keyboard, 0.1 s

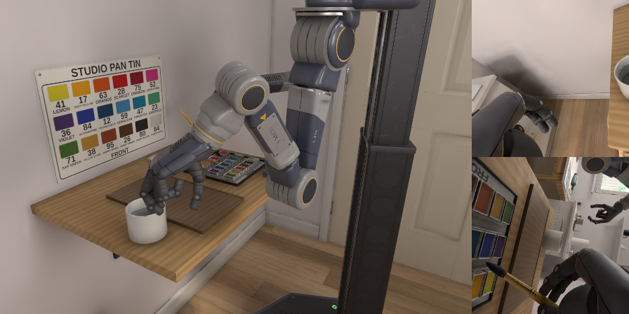R -102 368 1106, -80 57 -19, 23 0 -97, 7, tips 15 35 124, 23 56 125, 6 57 125, -10 43 56, -22 42 51. L -105 313 552, 0 100 0, 99 0 13, 44, tips 15 -17 124, 24 -76 125, 7 -77 126, -10 -40 66, -21 -39 59. Base. Camera 495, 0 37 93, 100 0 0

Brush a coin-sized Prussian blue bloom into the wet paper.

R> a17 w13 x7 L> x1
